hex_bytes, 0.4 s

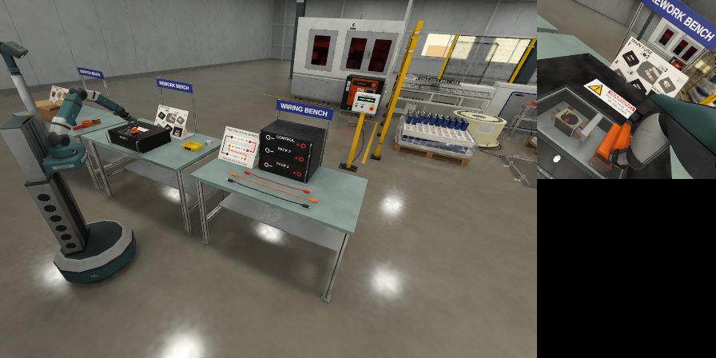R -1197 820 2078, -15 99 7, 44 0 90, 29, tips 14 15 124, 14 75 125, 6 43 68. Base. Camera 1804, 3 53 85, 100 -6 0

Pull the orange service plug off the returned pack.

7F78894FA7F4805833DA18008008008008008008008017D1800800800
